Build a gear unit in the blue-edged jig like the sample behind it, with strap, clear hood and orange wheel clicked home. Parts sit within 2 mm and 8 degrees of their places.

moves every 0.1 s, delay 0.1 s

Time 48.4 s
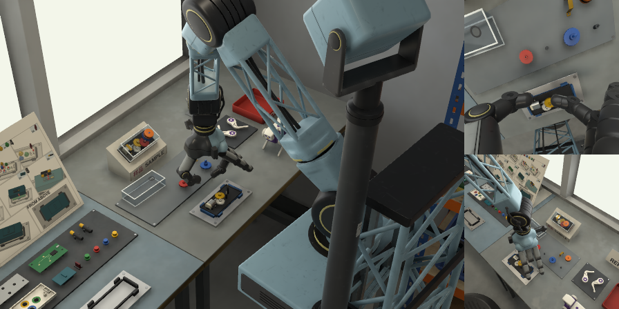C539 R484841648502600500574499568031t500472658i530623659m500526660r470625657e498674588

R486500510500461501500
R485500510500461501500
R485501510500462501500
R485503511500462501500
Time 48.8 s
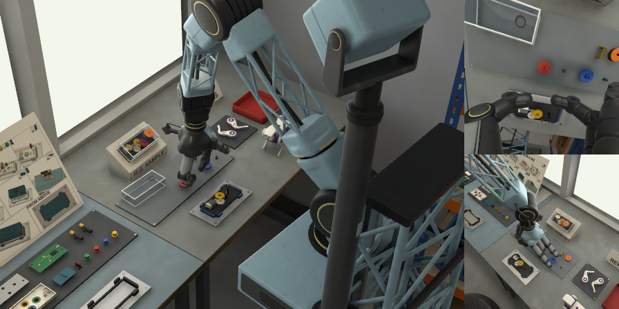C539 R478841652501600500530500595031t500472658i530623659m500526660r470625657e502675595

R484504511500463500500
R485506510500468500500
R488509508500474501500
R493510506500483501500
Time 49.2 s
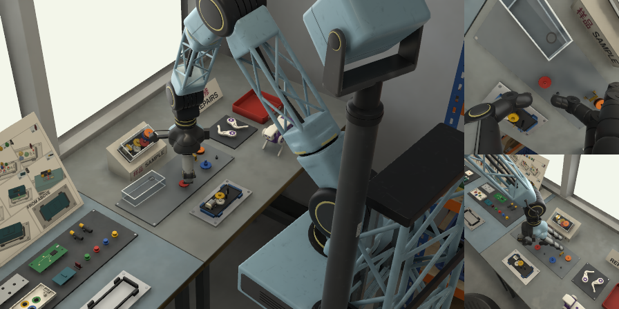C539 R471844656501600500478500597031t500472658i530623659m500526660r470625657e503678603

R497509502500491500500
R498505500500496500500
hold
hold
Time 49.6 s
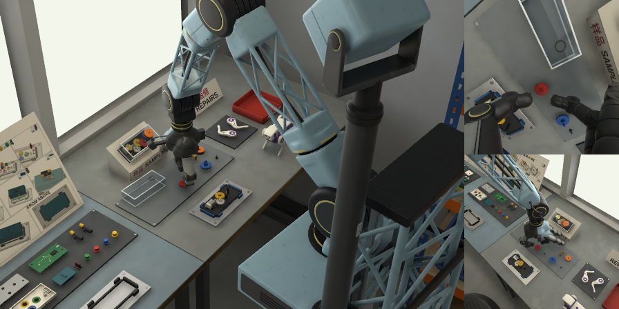C539 R470847657500600500464500593031t500472658i530623659m500526660r470625657e503680605

hold
hold
R501507500
R501513500
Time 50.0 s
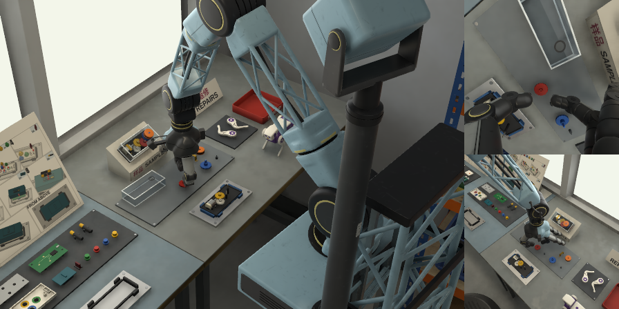C539 R470849657500600500465500594031t500472658i530623659m500526660r470625657e503680605

R501515501
R501513501
R501511500
R500508500
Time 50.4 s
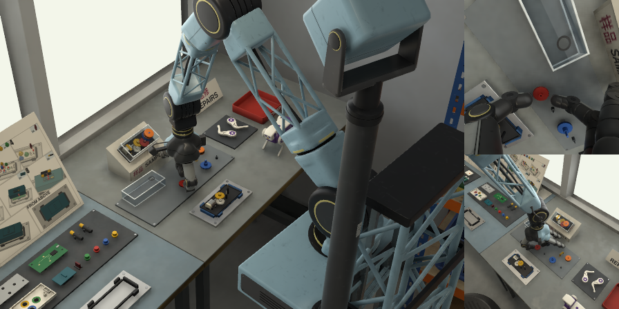C539 R470854658500600500465500594031t500472658i530623659m500526660r470625657e501684609

R500504500
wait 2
Rt500502499i500502498m500499500
Rt500505499m500495500
Rt500505500
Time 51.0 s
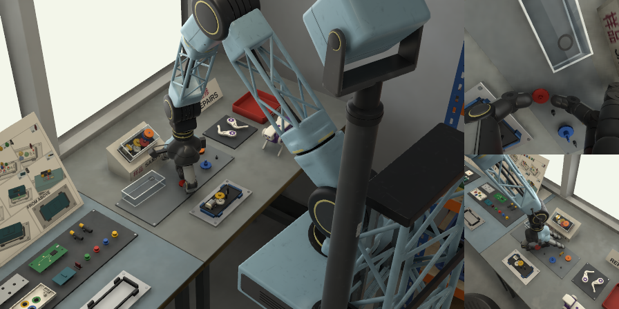C539 R470855658500600500465500594028t500473658i530622660m500525660r470625657e500685609

Rm500495500
Rt500498500m500495500
Rm500495500
Rt500502498i500502498m500497498r500499501
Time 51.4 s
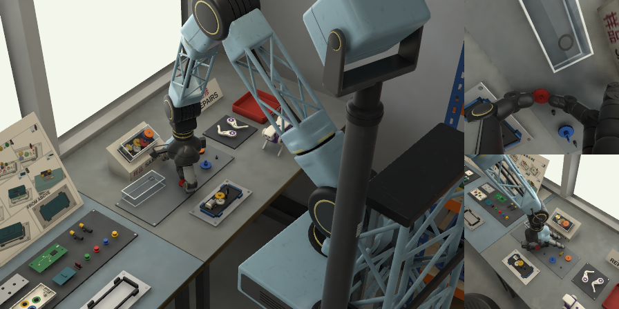C539 R470855658500600500465500594022t500474658i530622660m500519660r470625657e500685609

Rt500504498i500499501m500497498r500496504
Ri500497502m500496497r500494505
Rt500506498i500496503m500493497r500493506
Ri500496503m500492497r500493505
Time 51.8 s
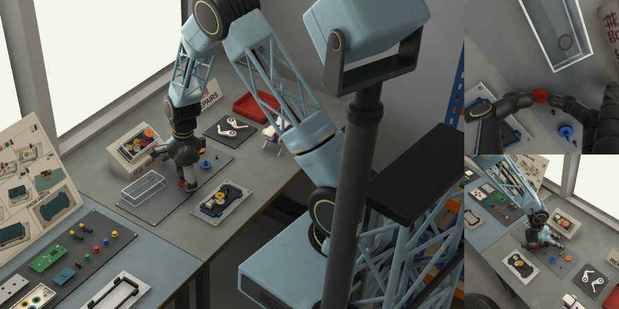C539 R470855658500600500465500594022t500475658i530619662m500520660r470620661e500685609

Ri500492505m500491496r500493506
Rt500507497i500492506m500490495r500493505
R500499500i500492505m500489495r500492505
R500493500t500508497i500492505m500488495r500495503
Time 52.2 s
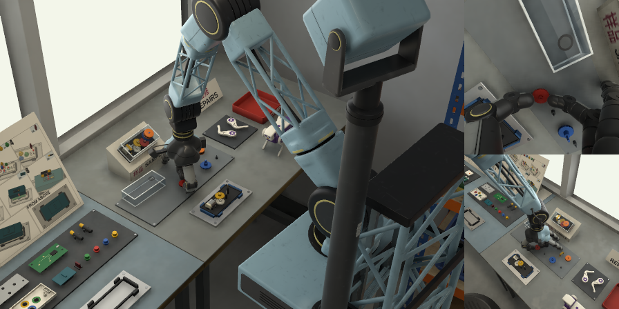C539 R470855658500600500465500594021t500475658i530610668m500520660r470611668e501684609

R503487498m500488494r500494504
R515481492500498500500t500509496i500492504m500487494r500493504
R527479487500496500500i500493504r500493504
R537483482500494500500i500493504
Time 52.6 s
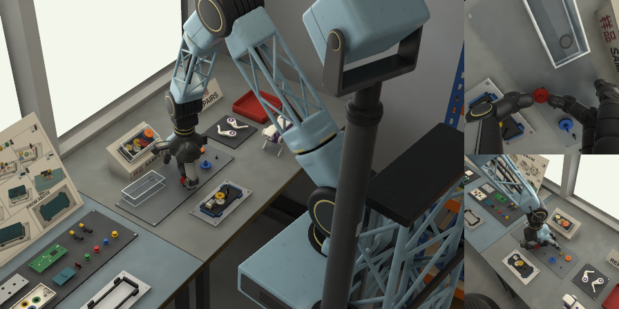C539 R476847655500600500462500593021t500475658i530601673m500520660r470603673e507677606

R540488480500493500500i500494503r500495502
R541492480500493500500
R539494481500493500500r500496502
R533498483499495499500r500496502
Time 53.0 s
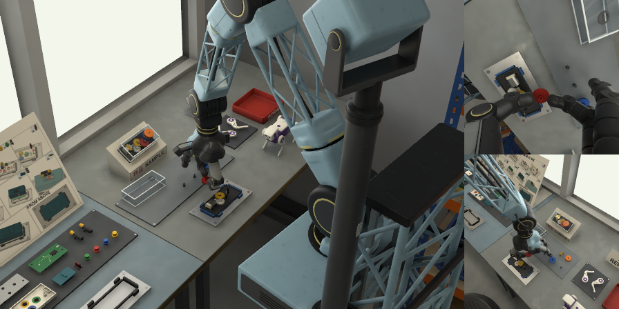C539 R492844648499600501454499589021t500475658i530595676m500520660r470598675e519669603

R526501487499497499500
R516505493
R507507497
hold
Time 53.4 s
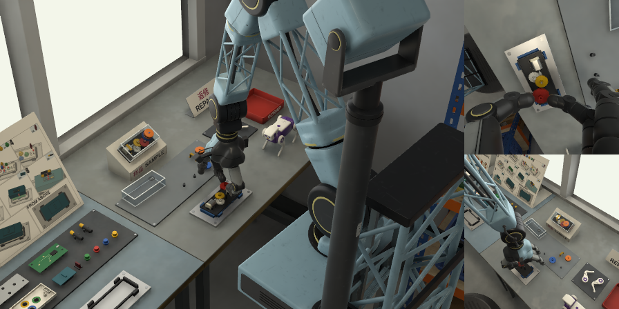C539 R502845643500600500450500587021t500475658i530595676m500520660r470595676e523668605

R500502500
R500500500
hold
hold
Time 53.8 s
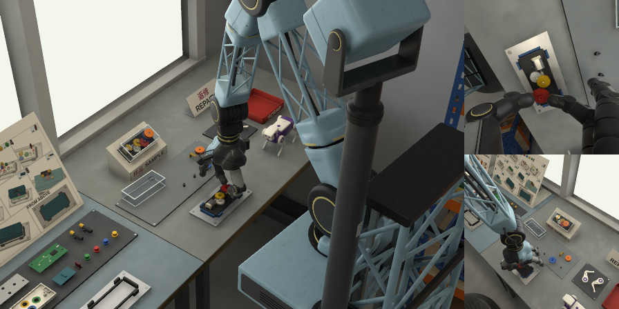C539 R502845643500600500450500587021t500475658i530595676m500520660r470595676e522668605

hold
hold
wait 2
R500501499500500499500
R499502499500500498500
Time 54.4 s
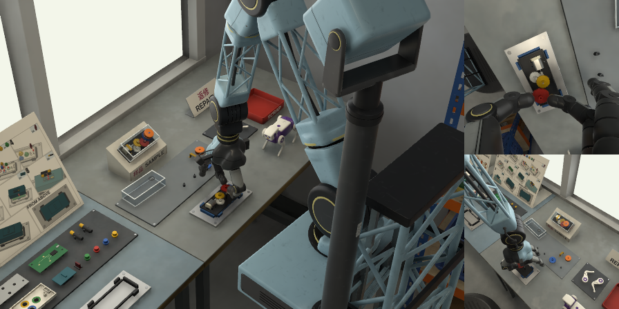C539 R502846643500600500450500587021t500475658i530595676m500520660r470595676e522669605

R499503499
R500504500500500499500
R501503500
R500502500
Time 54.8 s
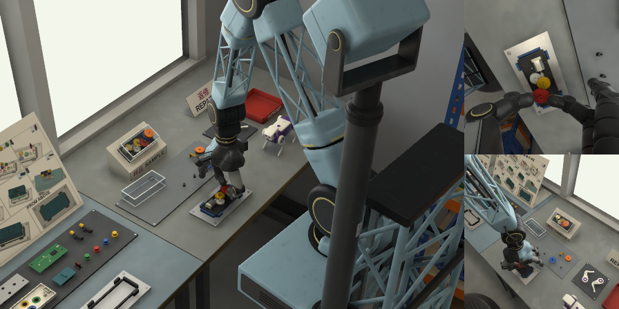C539 R502847643502600500450501587021t500475658i530595676m500520660r470595676e519670605

hold
R500502500
hold
R500502500
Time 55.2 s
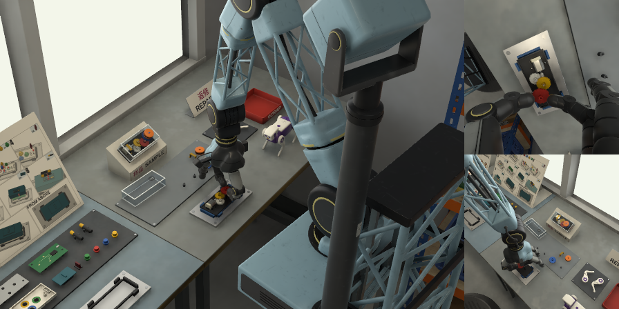C539 R502848643502600500450501587021t500475658i530595676m500520660r470595676e519670605

R500502500
R500504500
R500504500
R500504500
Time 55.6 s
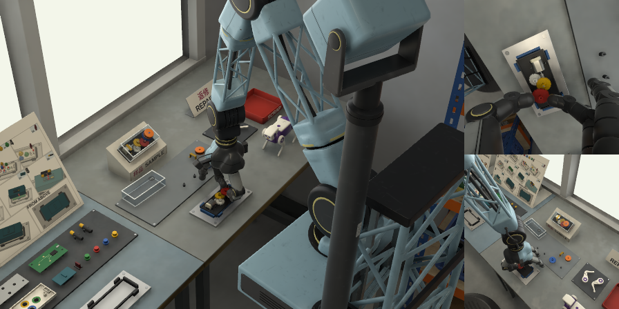C539 R502849643502600500450501587021t500475658i530595676m500520660r470595676e518671607

R500503500
hold
hold
hold
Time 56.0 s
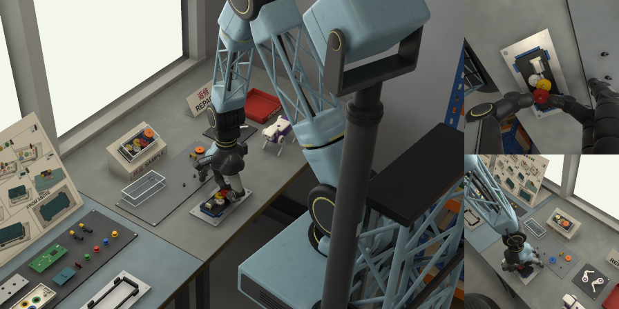C539 R502850643502600500450501587021t500475658i530595676m500520660r470595676e518672607

Rt500505498m500493497
R500501500t500500499m500499500
Rt500499500m500501500
R500500500
Rt500498500m500502500
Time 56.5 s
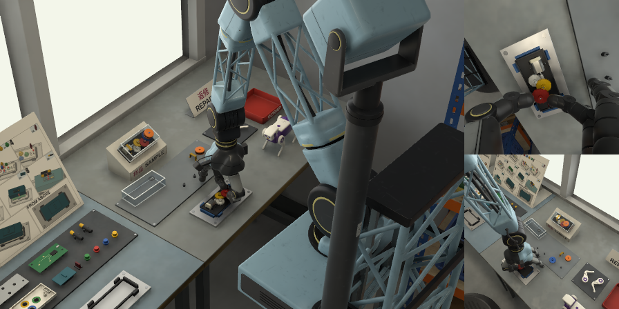C539 R502850643502600500450501587022t500475658i530595676m500520660r470595676e518672607

Rm500502500
Rt500497500i500511494m500505500r500511494
Rt500498500i500519490m500504500r500517491
Rt500499500i500520488r500520488
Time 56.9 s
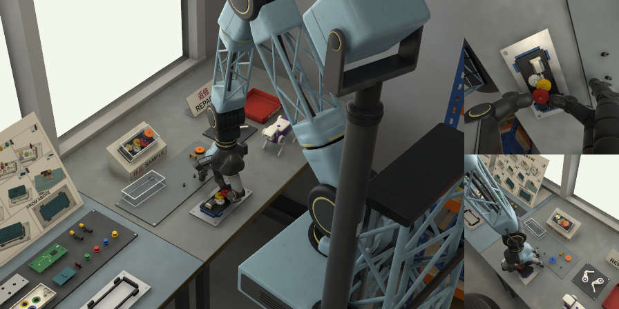C539 R502850643502600500450501587029t500472658i530609669m500525660r470607670e518672607

R500498500i500516489r500516489
R500491501500502500500t500498500i500510491m500503500r500513490
R498484504500506500500i500511491r500510492
R493483517500518500500
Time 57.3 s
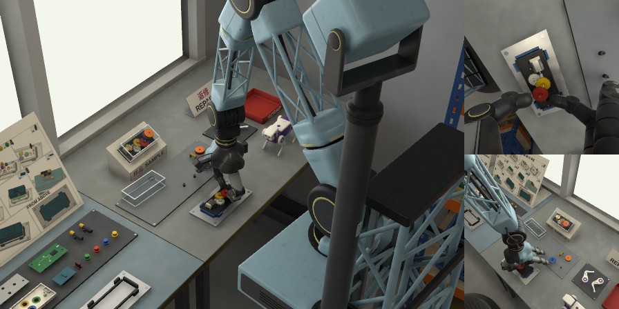C539 R501846644502600500454501589032t500471658i530618663m500527660r470621660e519670604

R487487530500531501500
R485493534499538501500
R486496532500540501500e477512499
R486498531500540500500
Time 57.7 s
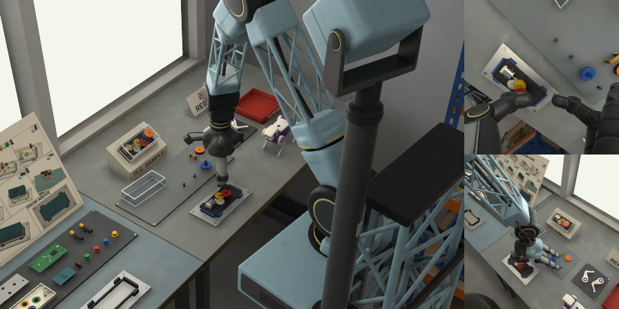C539 R495842657501600499506501600034t500471658i530624657m500528660r470624657e513672603

R486500530501540500500
R487502531501539500500
R487502530501538501500
R487504529501533501500
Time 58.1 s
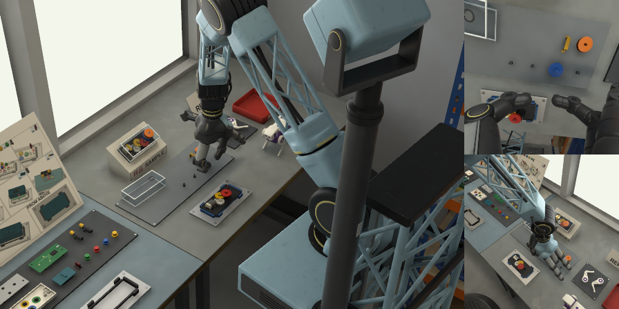C539 R489843670500600499561501579034t500471658i530624657m500528660r470624657e501680604

R489506527501526500500
R492509518501517500500
R496510509501509500500
R500506503
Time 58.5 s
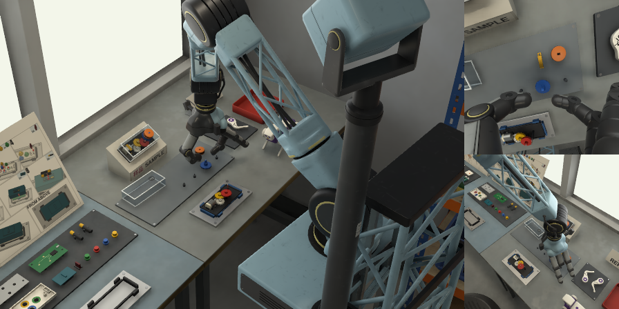C539 R485847678500600500582500558034t500471658i530624657m500528660r470624657e495687606

hold
hold
hold
hold
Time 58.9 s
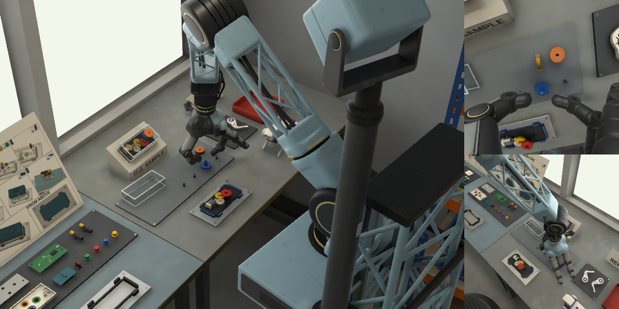C539 R485847678500600500581500558034t500471658i530624657m500528660r470624657e495687606

R500506500
R501513500
R501515500
R501513500
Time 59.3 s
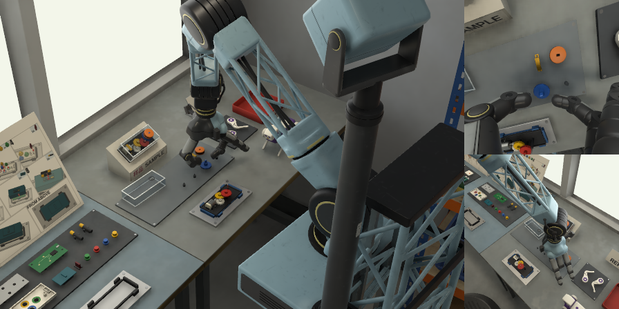C539 R485852678500600500581500558034t500471658i530624657m500528660r470624657e494690609

R500511500
R500508500
R500504500
hold
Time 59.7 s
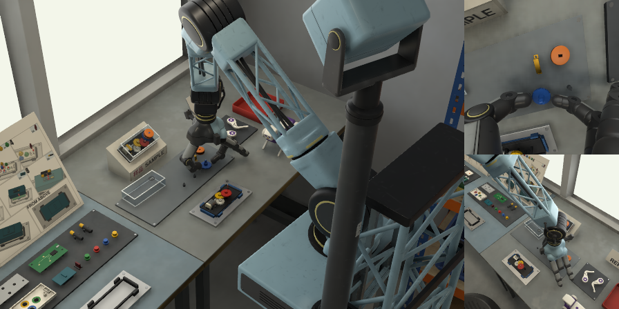C539 R485855678500600500581500558034t500471658i530624657m500528660r470624657e493692611

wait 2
Rt500505500m500496500
Rt500506500m500495500
Rm500495500
Rm500495500
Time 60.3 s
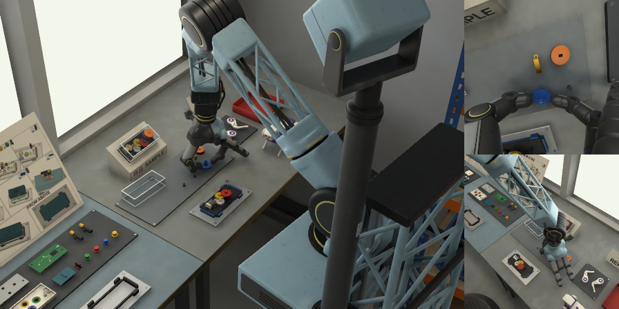C539 R485855678500600500581500558027t500474658i530624657m500524660r470624657e493692611

Rt500499500m500498499
Rt500502498i500498502m500493497r500496503
Rt500503497i500494505m500491495r500493506
Rt500502498i500493506m500495498r500492506
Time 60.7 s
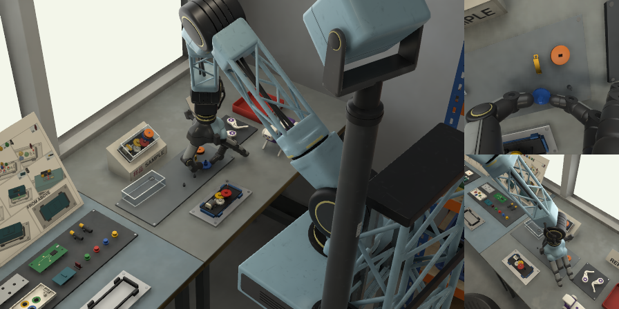C539 R485855678500600500581500558024t500474658i530624658m500522660r470622659e493692611

Rt500504498i500494505m500494498r500492506
Rt500505498i500494505m500493498r500492506
Rr500492505
Rt500506498m500491497r500492505
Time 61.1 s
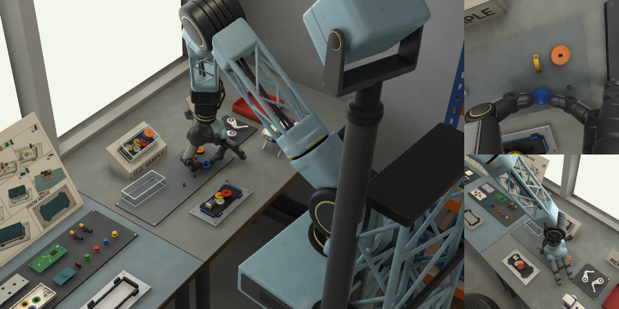C539 R485855678500600500581500558024t500474658i530615665m500522660r470611667e493692611

Rt500507497i500498502m500490496r500493504
R501497499500501500500i500498502r500494504
R501491498t500508496i500497502m500489495r500494504
R505485490500505500500m500488494r500494503
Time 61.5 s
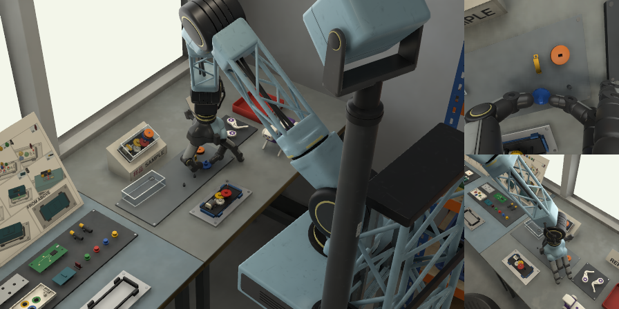C539 R486854678500600500582500558024t500475658i530613667m500522660r470604672e494691609

R513483476500512500500t500509496i500497502m500487494r500495502
R517483465500519500500r500496502
R520485461500524499500i500501499r500496502
R520487460500525499500
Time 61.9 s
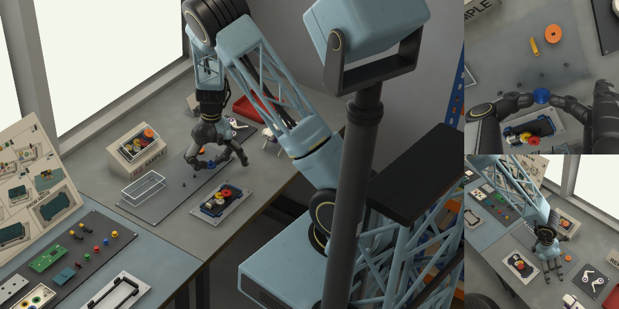C539 R493846665500600501594500534024t500475658i530606671m500522660r470598675e496681599

R520489460499524499500
R518492464499520499500
R515496470499515499500
R510501480499509499500
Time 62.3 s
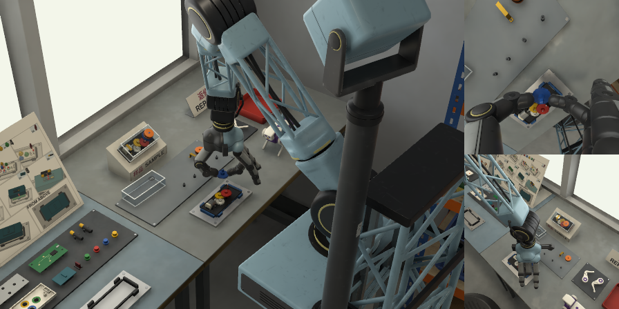C539 R501842650501600500600499504024t500475658i530604673m500522660r470596676e499674589

R505505490500504499500
R502506497
hold
R500501500
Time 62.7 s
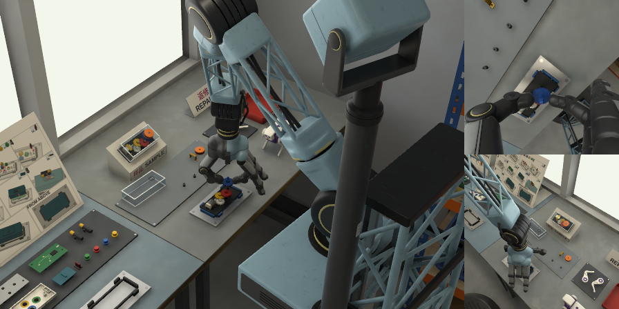C539 R503844647502600501600498500024t500475658i530604673m500522660r470596676e499675589

hold
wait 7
R500501500
R500503500
R500503500
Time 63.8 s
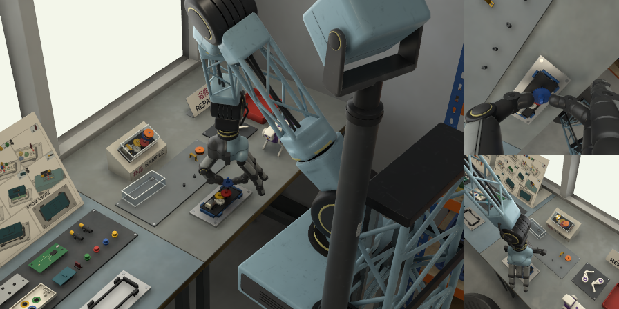C539 R502845647502600500600498501024t500475658i530604673m500522660r470596676e498675589

R500502500
R500501500
R500501500
R500501500
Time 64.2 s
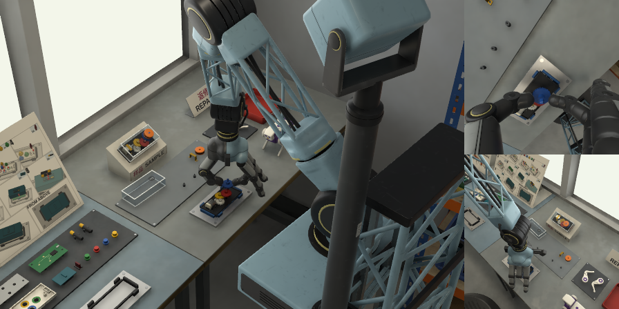C539 R502846647502600500600498501024t500475658i530604673m500522660r470596676e498676590

R500502500
hold
R500503500
R500504500
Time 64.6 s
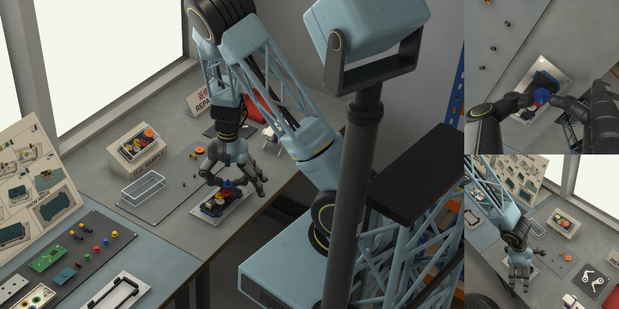C539 R502846647502600500600498501024t500475658i530604673m500522660r470596676e498676591

R500504500
R500504500
hold
R500501500
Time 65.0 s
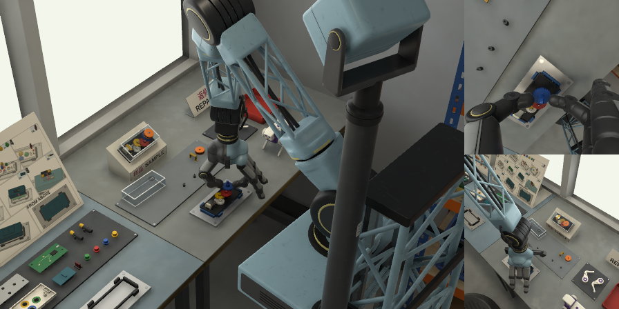C539 R502848647502600500600498501024t500475658i530604673m500522660r470596676e497677592

hold
hold
R500500500t500506497i500503498m500490496r500499500
R500501500t500502499i500501499m500496499
Rt500499500i500501500m500501500r500501500
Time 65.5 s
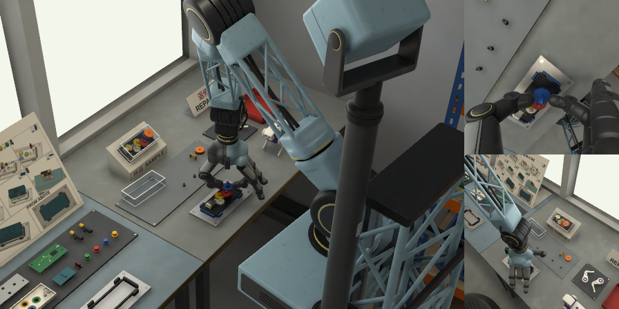C539 R502848647502600500600498501024t500475658i530602674m500522661r470594676e497677592

R500499500r500501500
Rt500498500
Rt500497500i500506496m500503500r500506497
Rt500496500i500513491m500504500r500517490
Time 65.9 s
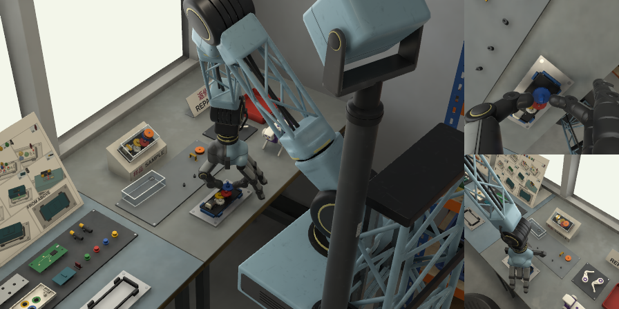C539 R502848647502600500600498501027t500473658i530606671m500524661r470599675e497677592

Ri500516489r500522486
Rr500518488
R500499500i500509493r500513491
R500493501500501500500r500508494e498498492
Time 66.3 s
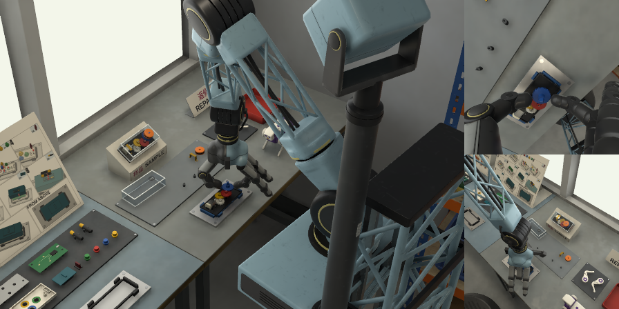C539 R502848647502600500600498501032t500471658i530620662m500527661r470619661e497677592

R498487504500502500500i500505496r500505496
R488488517500506500500r500502498
R480492532500512500500r500501499
R475497540499517500500i500501499
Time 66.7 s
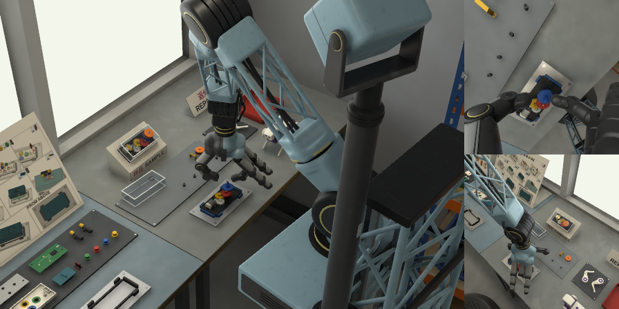C539 R498843654502600500600498490033t500471658i530623659m500527661r470623659e493679588

R475499541500521501500i500502498r500503497
R474500542500523501500r500503497
R474501542500523501500
R474502541501521501500i500503497
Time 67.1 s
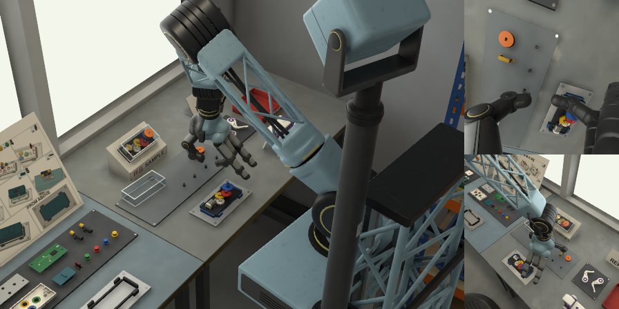C539 R486843672501600499591498458033t500470658i530622659m500527661r470623659e482691592

R476503539501519501500
R480504533501515501500
R484505527501510501500
R490506517501506501500
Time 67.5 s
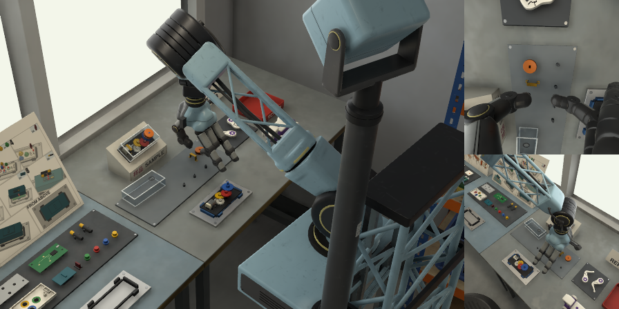C539 R476845687501600500578499437033t500470658i530622659m500527661r470622659e476702598

R495507508
R498504503500501501500
hold
R501500500
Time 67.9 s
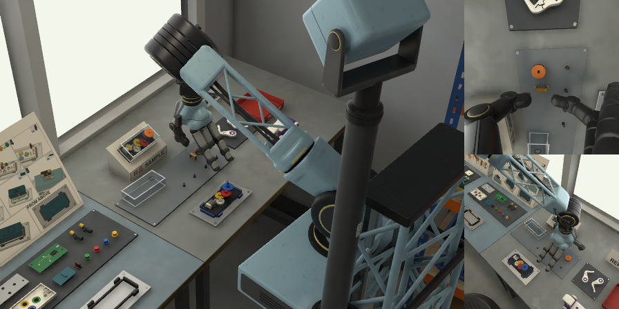C539 R475847689500600499577500436033t500470658i530622659m500527661r470622659e475705600

hold
hold
hold
R500506499500499500500t500504500i500503498m500497499r500502498
R500513500t500502499i500502498m500496498e496508502
